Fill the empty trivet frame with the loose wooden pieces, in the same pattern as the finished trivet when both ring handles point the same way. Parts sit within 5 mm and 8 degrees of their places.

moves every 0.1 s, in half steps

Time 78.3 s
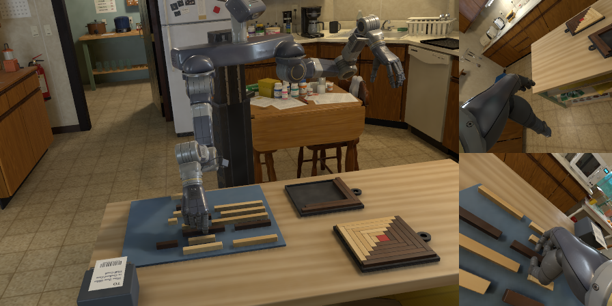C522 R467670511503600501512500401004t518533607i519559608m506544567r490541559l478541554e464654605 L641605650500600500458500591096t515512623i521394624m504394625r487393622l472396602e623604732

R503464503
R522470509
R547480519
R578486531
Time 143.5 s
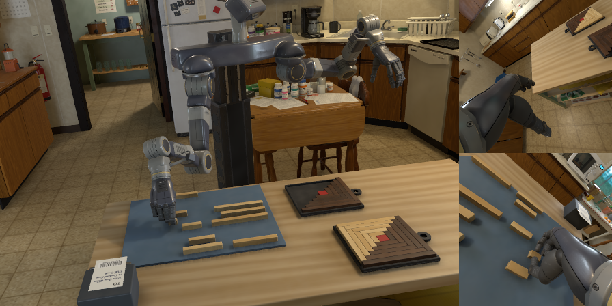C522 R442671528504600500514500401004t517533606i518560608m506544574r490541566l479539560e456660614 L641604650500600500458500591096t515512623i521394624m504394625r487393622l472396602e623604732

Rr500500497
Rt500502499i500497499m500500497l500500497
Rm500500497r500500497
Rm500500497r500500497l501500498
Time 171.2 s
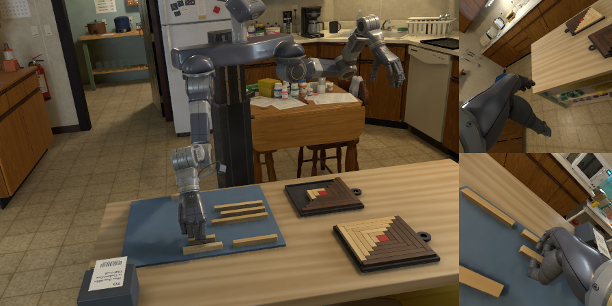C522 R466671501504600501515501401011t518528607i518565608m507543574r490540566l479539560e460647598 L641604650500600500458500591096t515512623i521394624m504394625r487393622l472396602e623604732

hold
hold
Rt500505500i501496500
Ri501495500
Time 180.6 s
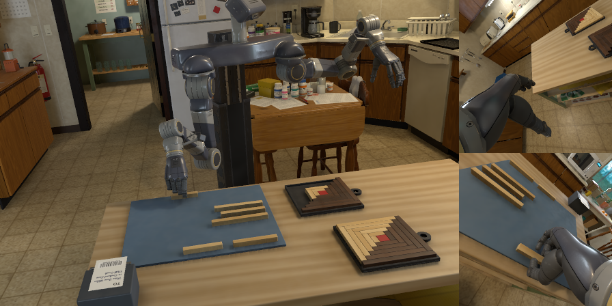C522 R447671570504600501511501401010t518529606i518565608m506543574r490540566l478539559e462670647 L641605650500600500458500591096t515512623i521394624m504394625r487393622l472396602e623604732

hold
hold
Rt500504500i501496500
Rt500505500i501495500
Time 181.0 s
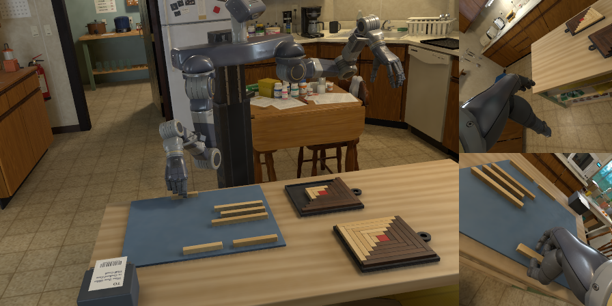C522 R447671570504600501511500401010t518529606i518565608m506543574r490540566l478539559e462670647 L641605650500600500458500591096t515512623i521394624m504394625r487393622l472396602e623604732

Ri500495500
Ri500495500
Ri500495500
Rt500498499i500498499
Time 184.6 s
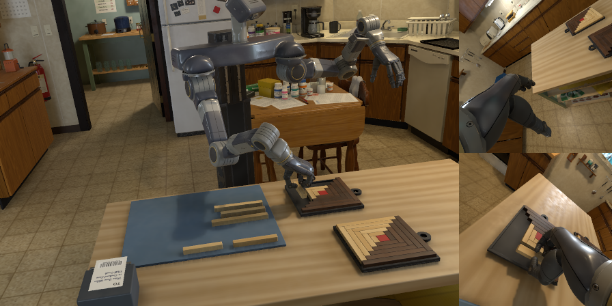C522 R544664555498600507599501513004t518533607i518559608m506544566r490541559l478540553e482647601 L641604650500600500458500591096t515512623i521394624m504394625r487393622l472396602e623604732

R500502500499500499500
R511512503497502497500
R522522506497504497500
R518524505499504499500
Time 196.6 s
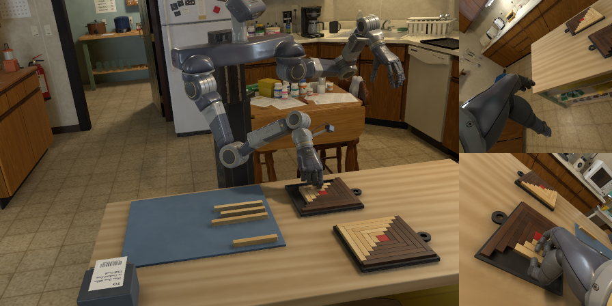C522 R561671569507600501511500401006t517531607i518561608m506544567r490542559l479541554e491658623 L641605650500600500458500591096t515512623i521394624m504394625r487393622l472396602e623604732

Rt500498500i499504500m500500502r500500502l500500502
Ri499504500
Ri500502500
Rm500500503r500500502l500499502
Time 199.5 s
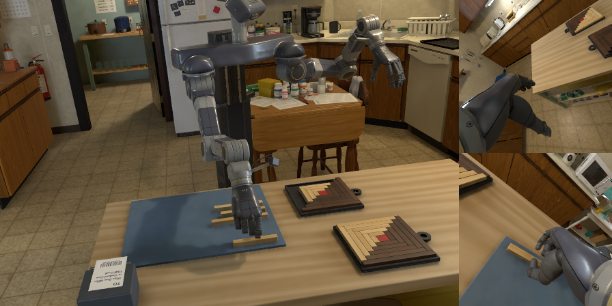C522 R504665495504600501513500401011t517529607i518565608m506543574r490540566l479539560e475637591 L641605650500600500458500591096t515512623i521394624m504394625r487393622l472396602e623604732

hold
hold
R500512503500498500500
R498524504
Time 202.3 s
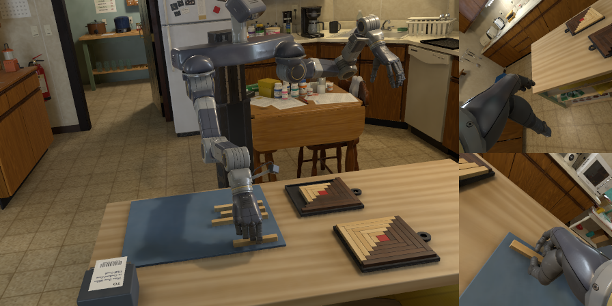C522 R505671495504600500514500401004t518533607i519559608m507544566r490541560l479540554e475639593 L641605650500600500458500591096t515512623i521394624m504394625r487393622l472396602e623604732

R499494501
R499484501
R499470501
R500464503500498500500
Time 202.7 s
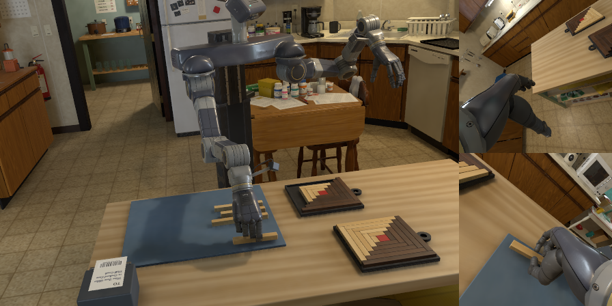C522 R505668495504600501514500401004t518533606i519559608m507544566r490541560l479540554e475639592 L641605650500600500458500591096t515512623i521394624m504394625r487393622l472396602e623604732

R507470516500488500500
R516480532500478500500
R528486551500464500500
R537484564501452499500
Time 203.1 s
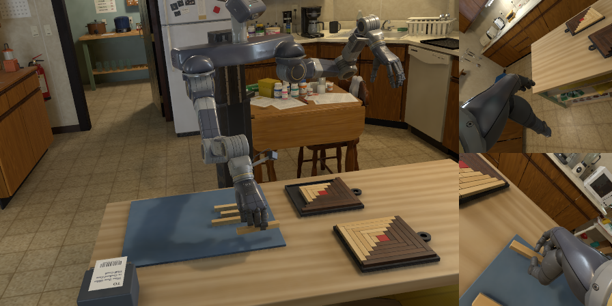C522 R509663502504600501530500405004t518533606i519559608m507544566r490541560l479540554e474641594 L641605650500600500458500591096t515512623i521394624m504394625r487393622l472396602e623604732

R538488571501448499500
R538490571501446499500
R540492569503446500500
R540494569503448500500
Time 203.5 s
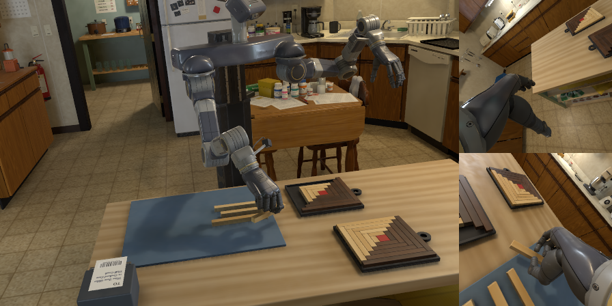C522 R517661517503600503565501424004t518533606i519559608m507544566r490541560l479540554e474646598 L641604650500600500458500591096t515512623i521394624m504394625r487393622l472396602e623604732

R540498569501448499500
R540498569501446499500
R540500569501446499500
R540502569501448499500
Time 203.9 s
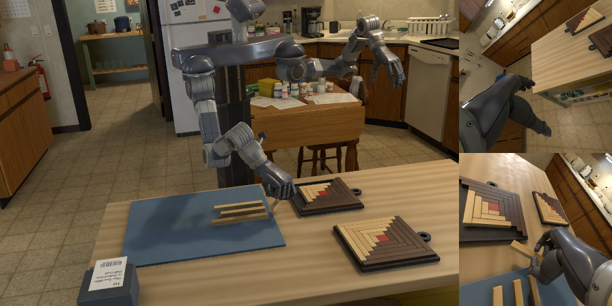C522 R527661533501600504590501456004t518533606i519559608m507544566r490541560l479540554e475648600 L641605650500600500458500591096t515512623i521394624m504394625r487393622l472396602e623604732

R540504569504448499500
R539504568503448500500
R536506565501452499500
R533508559501456499500
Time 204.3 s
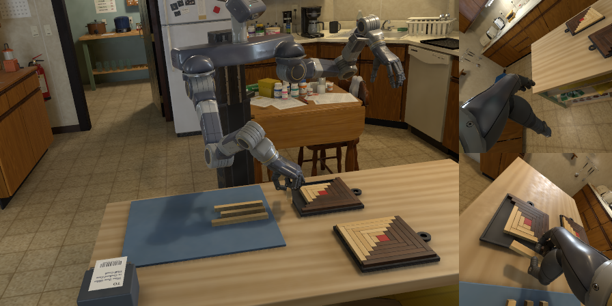C522 R535662548500600506600501494004t518533606i519559608m507544566r490541560l479540554e477648601 L641605650500600500458500591096t515512623i521394624m504394625r487393622l472396602e623604732

R525510548501466499500
R517510533501476499500
R508506517501488499500
hold
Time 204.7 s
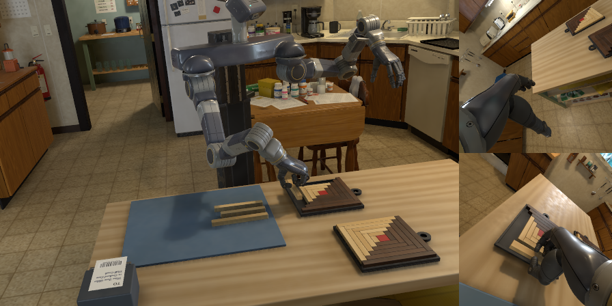C522 R540664555499600506599500513004t518533606i519559608m507544566r490541560l479540554e479649602 L641605650500600500458500591096t515512623i521394624m504394625r487393622l472396602e623604732

Rt500502499i500496497r500501499
R496498501500500500500
R500500500
R511512498503502500500
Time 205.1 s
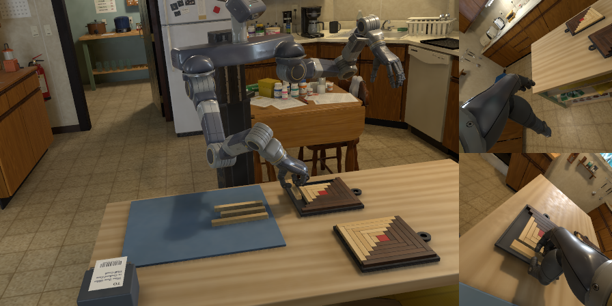C522 R540664555499600506599500514004t518532607i518559608m507544566r490542559l479540554e479648602 L641605650500600500458500591096t515512623i521394624m504394625r487393622l472396602e623604732

R524524497
R519526496501502501500
R507522499
R503516500
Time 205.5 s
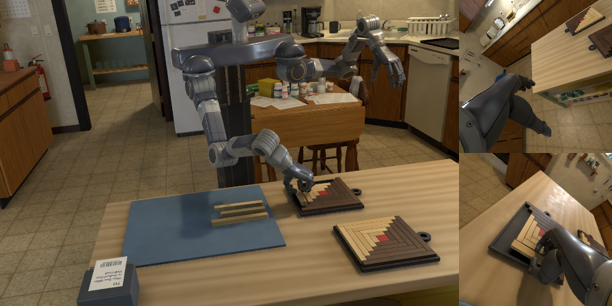C522 R544670555498600508599501512004t518532607i518559607m507544566r490542559l479540554e481648602 L641605650500600500458500591096t515512623i521394624m504394625r487393622l472396602e623604732

R506508497
R507502496
R506500497t500502499i500497499
Rt500501500i500499500
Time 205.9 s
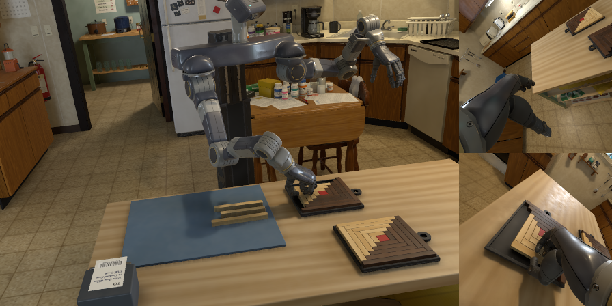C522 R546671554498600508599501512004t518532607i518559607m507544566r490542559l479540554e482648602 L641605650500600500458500591096t515512623i521394624m504394625r487393622l472396602e623604732

Rt500499500i500501500
Rt500498500i500503500
Rt500496500i499504500
Rt500497500i499504500
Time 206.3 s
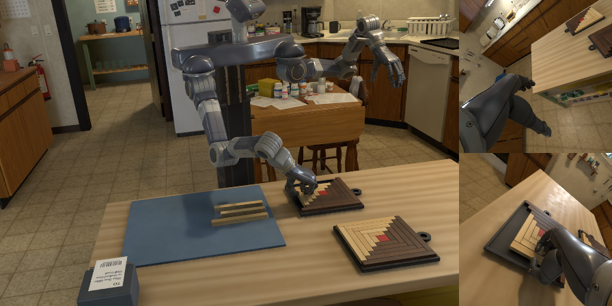C522 R546671554498600508599501512007t518530607i518561607m507544566r490542559l479540554e482648602 L641605650500600500458500591096t515512623i521394624m504394625r487393622l472396602e623604732

hold
Ri500502500
hold
hold
R497488500
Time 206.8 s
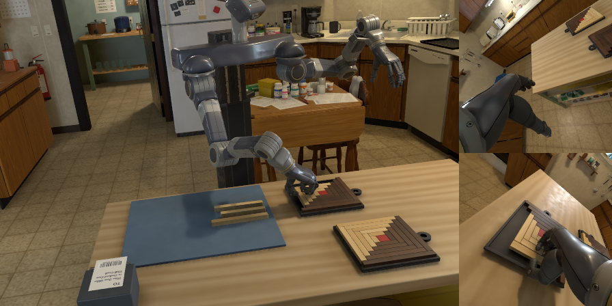C522 R546671554498600508599501512010t518528607i518564607m507544566r490542559l479540554e482648602 L641605650500600500458500591096t515512623i521394624m504394625r487393622l472396602e623604732

R496480498500502500500
R486478497500510500500m500500503r500500502l500500502
R472482493500522500500i500501500m500500505r500498503l500499504
R455484487499538499500t500500499m500500506r500498504
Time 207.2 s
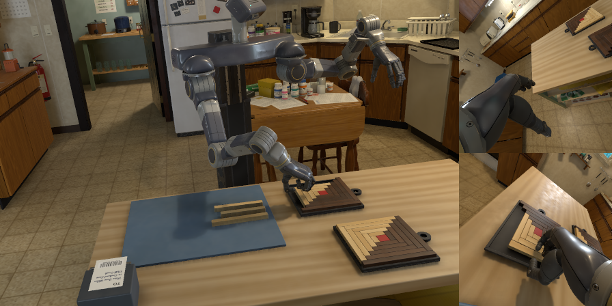C522 R542666552499600508600501500011t518528607i518564607m507543570r490541561l479540556e480648602 L641605650500600500458500591096t515512623i521394624m504394625r487393622l472396602e623604732

R445484482497548500500m500500505r500498503l500499504
R441486481499552501500r500500502l500500502
R441488481500552500500r500500502
R441490481500552500500l501500501
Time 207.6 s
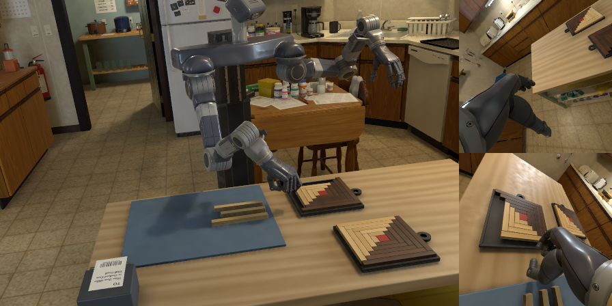C522 R530664548502600507592501461011t518529606i518565607m507543574r490540564l478539559e475654608 L641604650500600500458500591096t515512623i521394624m504394625r487393622l472396602e623604732

R441492481499550501500r500500502
R441494481499550501500
R441496481500552503500
R441498481500552503500
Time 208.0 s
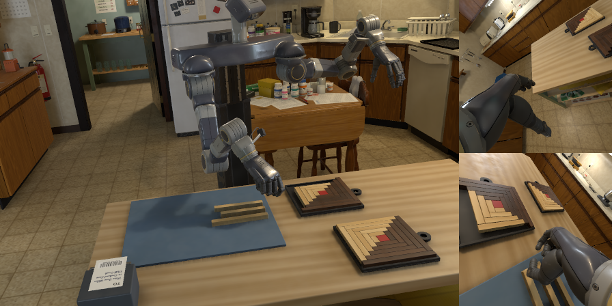C522 R517663543503600505569501428011t518529606i518565607m507543574r490540566l479539560e472658612 L641605650500600500458500591096t515512623i521394624m504394625r487393622l472396602e623604732

R441500481499552501500
R441500481499552501500
R441502481499550501500
R445506482499548501500
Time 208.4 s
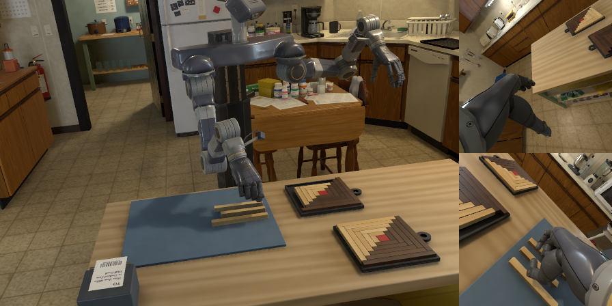C522 R504663538505600502536501407011t518529606i518565607m507543574r490540566l479539560e471661616 L641605650500600500458500591096t515512623i521394624m504394625r487393622l472396602e623604732

R452508484499544501500
R461508487499534501500
R472508490499522501500
R486506497499512501500
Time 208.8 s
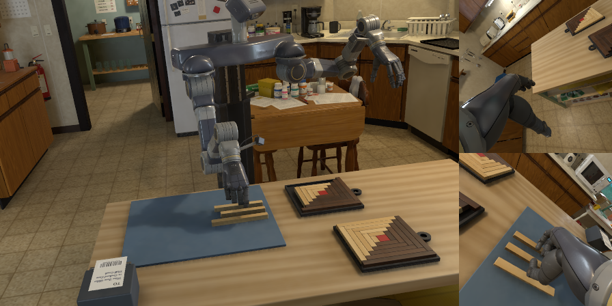C522 R498665535505600501515500401011t518529606i518565607m507543574r490540566l479539560e470662618 L641605650500600500458500591096t515512623i521394624m504394625r487393622l472396602e623604732

hold
R499500501
hold
R499502501
R498512504
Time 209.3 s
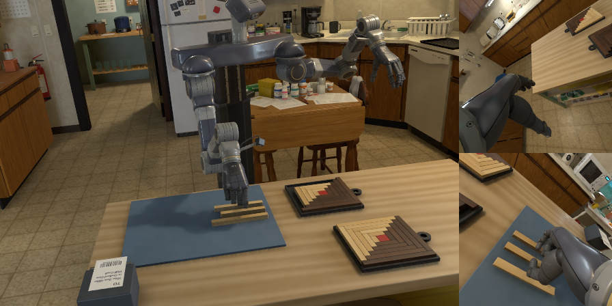C522 R497665535504600500513500401011t518529606i518565607m507543574r490540566l479539560e470662618 L641605650500600500458500591096t515512623i521394624m504394625r487393622l472396602e623604732

R498524504503500500500
R500524503
R500520503
R499512501
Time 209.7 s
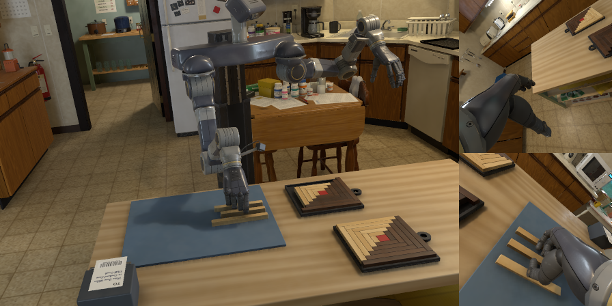C522 R497670536504600502513501401011t518529606i518565607m507543574r490540566l479539560e470663621 L641605650500600500458500591096t515512623i521394624m504394625r487393622l472396602e623604732

R497506500
hold
hold
Rt499504500i500496500
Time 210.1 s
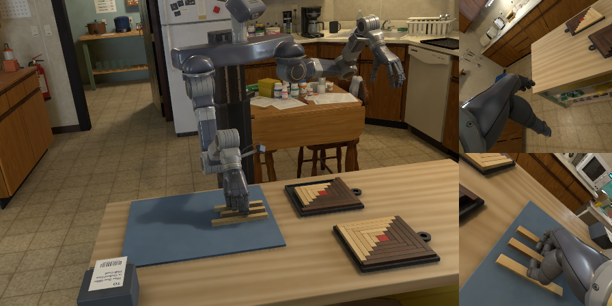C522 R497671536504600501513501401011t518529606i518565607m507543574r490540566l479539560e470663621 L641605650500600500458500591096t515512623i521394624m504394625r487393622l472396602e623604732

Rt499505500
Ri500496500
Ri500496500
Rt500502500i500496500
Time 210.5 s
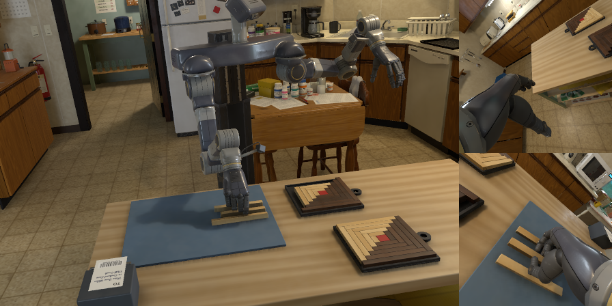C522 R497671536504600501513501401004t517533606i518560608m507543574r490540566l479539560e470663621 L641605650500600500458500591096t515512623i521394624m504394625r487393622l472396602e623604732

Rt501500500i500500501
Ri500499499r500500499l500500499
Rt501501498i501498498m500500497r500500497l500500498
Rt500502498i501496498l500500497
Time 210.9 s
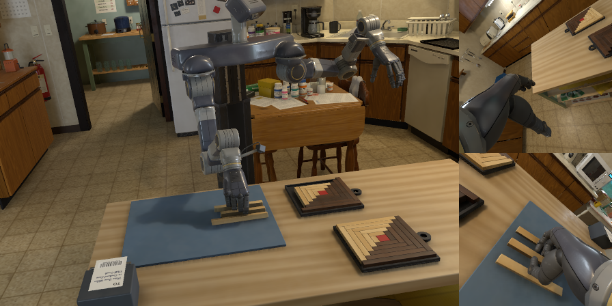C522 R497671536504600501513501401004t518533606i518560607m507543573r491540565l479539559e470663621 L641605650500600500458500591096t515512623i521394624m504394625r487393622l472396602e623604732

Rm500500497r500500497
Rm500500497r500500497l500500497
Rm500500497
Rt500502499m500500497r499501498l500501498
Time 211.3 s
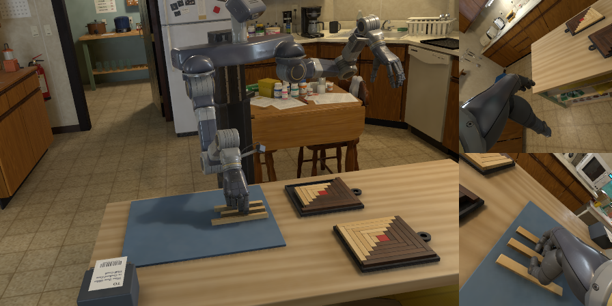C522 R497671536504600501513501401004t518533606i518560608m507543569r491540561l479539555e470663621 L641605650500600500458500591096t515512623i521394624m504394625r487393622l472396602e623604732

R499498501
R499492501
R499484501m500501499r500501499l500501499
R497472500
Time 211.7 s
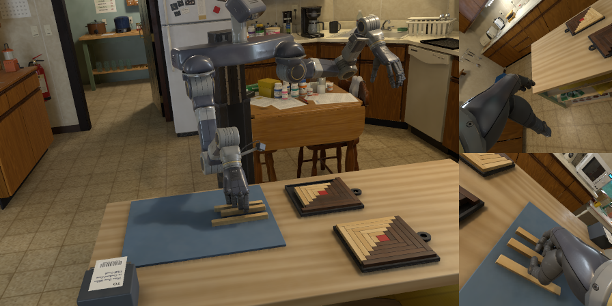C522 R497669536504600502513501401004t518533606i518560608m507544567r490541560l478540554e470663620 L641605650500600500458500591096t515512623i521394624m504394625r487393622l472396602e623604732

R501464501
R518468516
R540476531
R565482546
